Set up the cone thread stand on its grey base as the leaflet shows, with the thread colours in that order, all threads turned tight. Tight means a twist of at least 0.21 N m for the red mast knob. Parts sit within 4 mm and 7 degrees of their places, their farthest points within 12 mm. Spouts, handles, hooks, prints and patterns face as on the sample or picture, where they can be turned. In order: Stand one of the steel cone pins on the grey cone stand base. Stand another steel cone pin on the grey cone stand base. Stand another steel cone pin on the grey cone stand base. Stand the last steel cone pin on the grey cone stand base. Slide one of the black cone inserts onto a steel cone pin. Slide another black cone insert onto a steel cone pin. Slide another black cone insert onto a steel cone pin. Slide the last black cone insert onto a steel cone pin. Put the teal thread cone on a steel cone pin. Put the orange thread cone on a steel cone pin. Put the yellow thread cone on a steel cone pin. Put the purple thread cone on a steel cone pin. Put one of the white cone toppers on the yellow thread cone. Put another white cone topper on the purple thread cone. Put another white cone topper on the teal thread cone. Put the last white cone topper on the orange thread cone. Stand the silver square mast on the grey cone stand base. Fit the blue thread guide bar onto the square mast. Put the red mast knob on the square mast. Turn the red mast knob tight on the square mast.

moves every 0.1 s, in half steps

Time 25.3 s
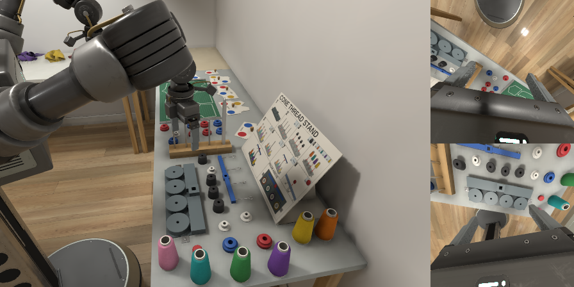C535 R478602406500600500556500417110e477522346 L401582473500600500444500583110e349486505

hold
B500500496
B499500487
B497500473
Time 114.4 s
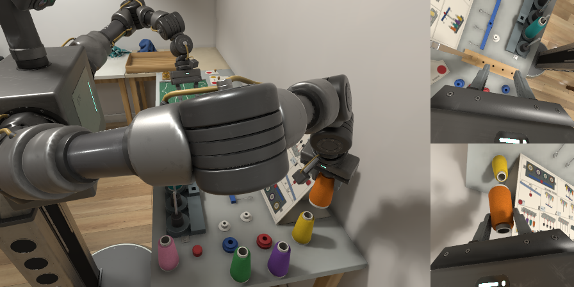C535 R570607369529591531426500568045e505532305 L476608474514590460406500467053e418537541

R414428531499490502500
R410440541500490500500
R407452546502490501500
R403464551502490501500
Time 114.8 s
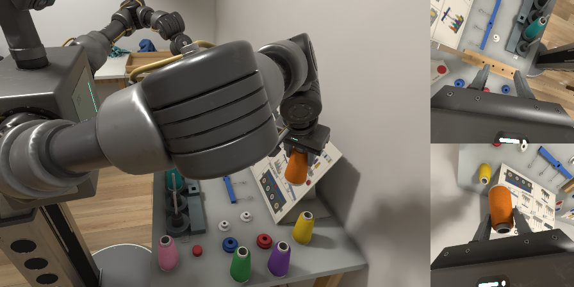C535 R552594376527591533422501563045e500523301 L476608474514590460406500467053e418537541

R400472556501488503500e485466512
R399480560499488502500
R400488563499490502500
R402496564500490500500
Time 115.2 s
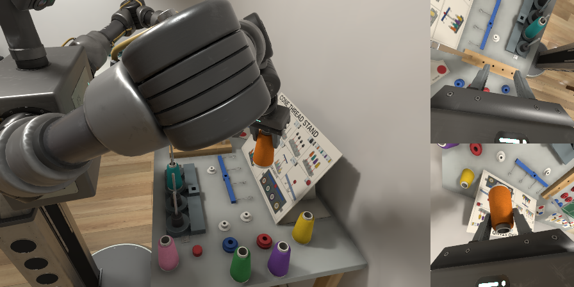C535 R532590387524591534418500557045e497517304 L476608474514590460406500467053e418537541

R403502565500490500500
R406506564502490501500
R406510564502490501500e500476560
R405514566502490501500
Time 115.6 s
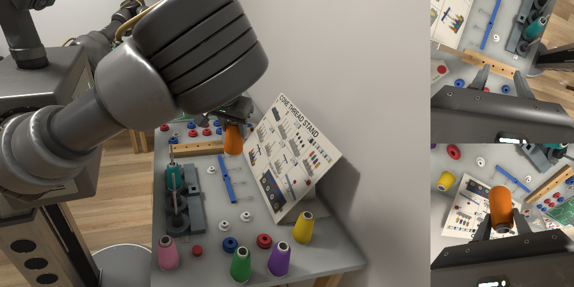C535 R512591400522591536414500551045e498513315 L476608474514591460406500467053e418537541

R406516567499490502500
R405520569499490502500
R408524568500490500500
R409528567500490500500e489490599
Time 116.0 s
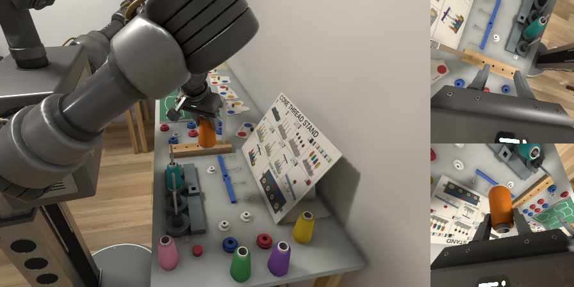C535 R493595413519591537411500545045e497509333 L476608474514591460406500467053e418537541

R412530566500490500500e484492603
R414530567502490501500e479498606
R412534566502490501500
R416538564500490500500
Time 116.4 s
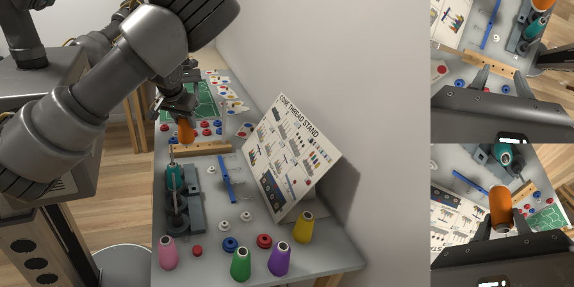C535 R475602427516591539408500539045e493509354 L476608474514591460406500467053e418537541

R423538561500490500500
R442532547500492500500
R459526533
R480514515
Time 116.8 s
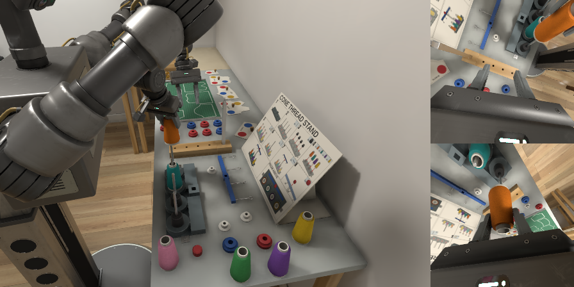C535 R463609437515591539406500534045e488512372 L476608474514590460406500467053e418537541

R492506504502498501500
hold
hold
R501498498
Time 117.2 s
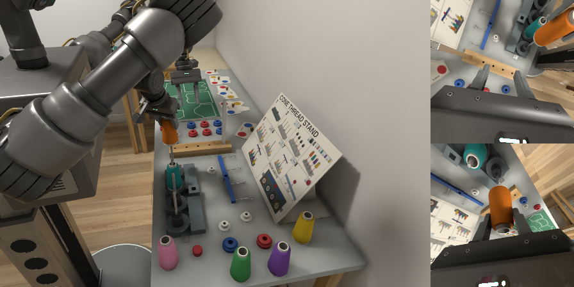C535 R462610437514591540406500533045e488513373 L476608474514590460406500467053e418537541

hold
R500500500
R500516500
R501538498
R501564498e509542533
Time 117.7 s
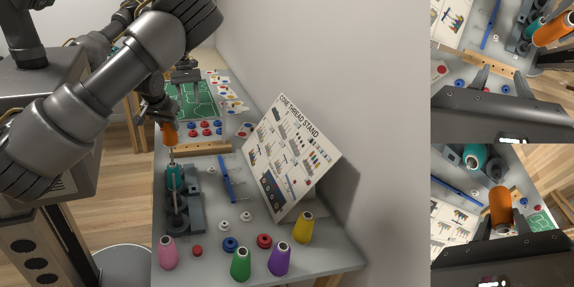C535 R462613437514591540406500533045e489516374 L476608474514590460406500467053e418537541

R500582500
R500592500
R498594499
R499588497
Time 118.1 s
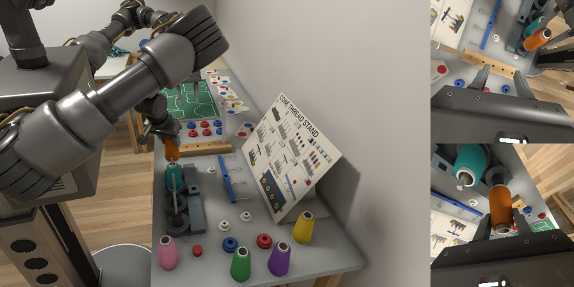C535 R462631437514591540406500533045e492529382 L476608474514590460406500467053e418537541

R498580499
R498560499
R500542500
R501520498e505526503
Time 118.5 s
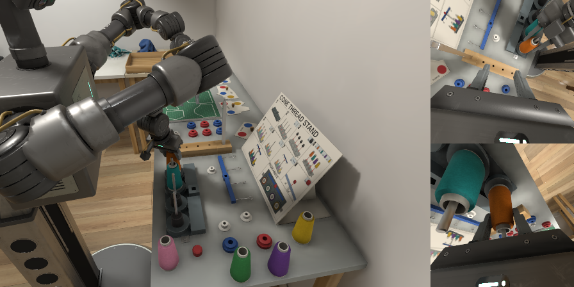C535 R462644437514591540406500533045e495542386 L476608474514590460406500467053e418537541

Re502512501
hold
hold
R500502500498500499515
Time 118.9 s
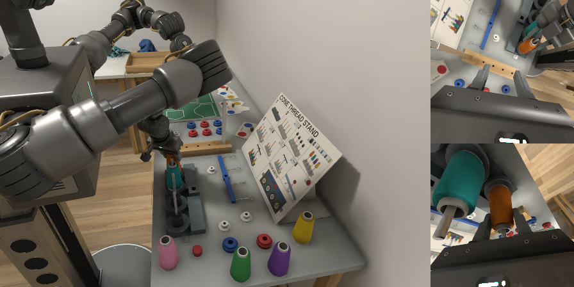C535 R462645437514591540406500533045e495543386 L476608474514590460406500467053e418537541

hold
hold
hold
hold
hold
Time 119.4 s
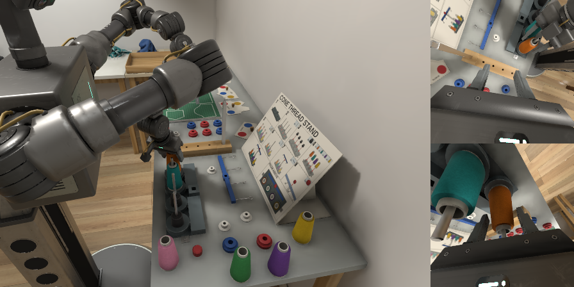C535 R462645437514591540406500533060e495543386 L476608474514590460406500467053e418537541

R499488497
R499470497
R503444495500498500500
R508418491500494500500
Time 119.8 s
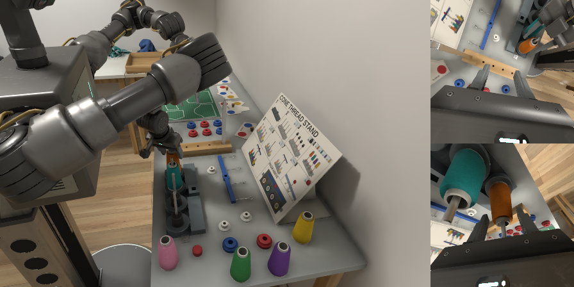C535 R462639437514591540406500533060e494538385 L476608474514590460406500467053e418537541

R521406476500490500500
R537410455500488500500
R551426438502488501506
R562442429502488501500
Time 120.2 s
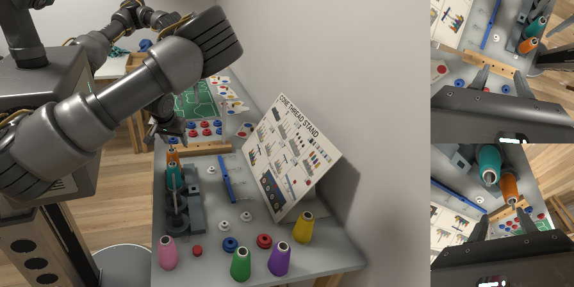C535 R469622429511591541403500526060e499525366 L476608474514590460406500467053e418537541

R573458424500488500500e534484356
R577472422500488500500e528498355
R581484422499488502500
R583492423499488502500
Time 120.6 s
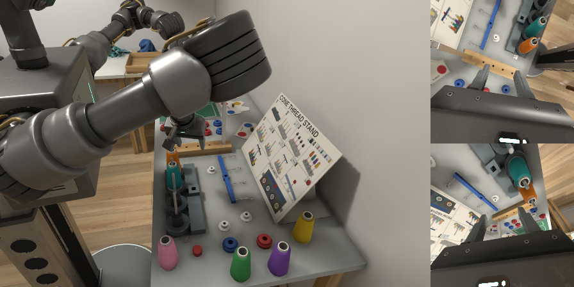C535 R484615414507590542401500517066e506525337 L476608474514590460406500467053e418537541

R587498424498488499500
R590504428498488499500
R589508432500488500500
R592510434500488500500e492530412
